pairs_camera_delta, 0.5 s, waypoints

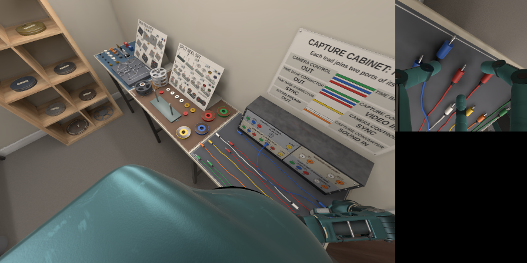R 548 384 619, -14 65 75, -72 45 -53, 71, tips 0 -44 151, 38 22 151, -38 22 151. Base. Camera 1614, 0 -55 -84

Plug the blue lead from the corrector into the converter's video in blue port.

position x=+12 y=-21 z=-19 rotation rx=+2.4 ry=+4.7 rz=+1.4 grip=-17 thumb thumb_x=+0 thumb_y=+10 thumb_z=-11 index index_x=-9 index_y=-5 index_z=-13 middle middle_x=+9 middle_y=-5 middle_z=-13 | base forward=+0 left=+0 turn_left=+0.0
